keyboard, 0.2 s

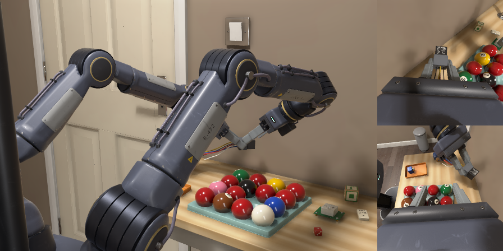R 175 319 1113, -61 64 46, 61 0 80, 62. L 153 381 1249, 77 63 6, 8 0 -100, 31. Base. Camera 492, 0 25 97, 100 1 0

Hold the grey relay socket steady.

L> a2 r2 s20 e8 x31
